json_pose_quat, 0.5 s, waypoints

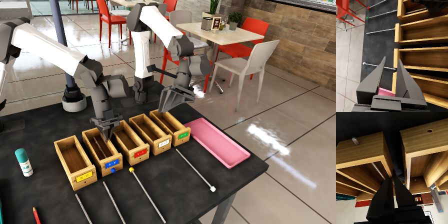R 315 55 857, 46 3 -89, -9 100 -1, 6. L 377 236 979, 47 -51 -72, -83 2 -56, 28. Camera 922 -90 1402, -70 45 -56, 49 87 9
{"right": {"position": [0.315, 0.055, 0.857], "rotation": [0.237, -0.045, 0.970, 0.007], "gripper": 0.006}, "left": {"position": [0.377, 0.236, 0.979], "rotation": [0.021, -0.592, 0.715, -0.372], "gripper": 0.028}}

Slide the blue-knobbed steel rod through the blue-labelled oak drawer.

{"right": {"position": [0.316, 0.056, 0.856], "gripper": 0.021}}
